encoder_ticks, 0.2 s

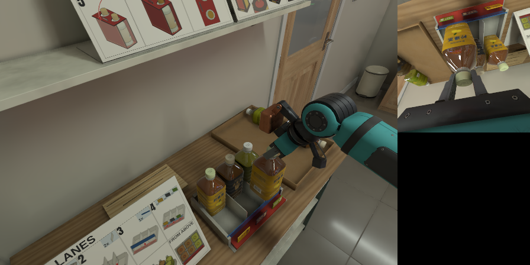R joints 28 -24 105 4 69 -9, 461 -194 295, 47 -18 -87, 34 94 -1, 33. Camera 392 309 769, 43 -65 -63, -86 -50 -7
2363,1773,3246,2090,2833,1951,33

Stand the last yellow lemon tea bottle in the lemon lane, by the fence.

2282,1775,3244,2051,2829,2034,25
